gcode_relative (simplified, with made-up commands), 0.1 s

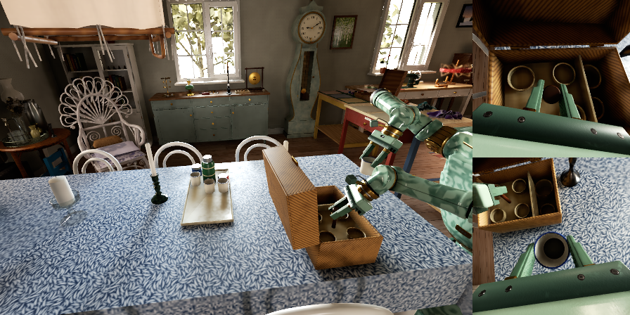R 493 -188 249, 50 2 -86, 6 -100 1, 57. L 710 -25 144, 61 -21 -76, -31 -95 1, 27. Base. Camera 1109 563 683, -8 -89 -44, -99 11 -3

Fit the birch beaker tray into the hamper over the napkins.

T1 G91 G1 X0.0 Y0.0 Z0.0 A0.0 B0.0 C0.0 S51.0
T2 G91 G1 X0.0 Y0.0 Z-1.4 A0.0 B0.0 C0.0 S0.0
